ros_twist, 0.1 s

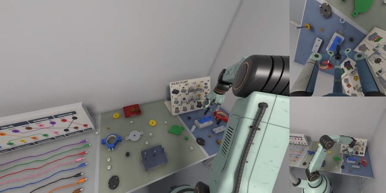R 350 -389 199, -1 0 -100, 100 -1 -1, 10, tips 0 -12 147, 12 7 146, -13 7 146. Base. Camera 52 183 700, 73 -24 -64, -32 -95 0

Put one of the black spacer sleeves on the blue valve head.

twist: {linear: {x: 0.002, y: 0.004, z: -0.066}, angular: {x: -0.04, y: 0.01, z: 0.00}}
gripper: {position: 0.000}
thumb: {thumb_x: 0.000, thumb_y: 0.000, thumb_z: 0.000}
index: {index_x: 0.000, index_y: 0.000, index_z: 0.000}
middle: {middle_x: 0.000, middle_y: 0.000, middle_z: 0.000}
cmd_vel: {linear: {x: 0.000, y: 0.000}, angular: {z: 0.00}}
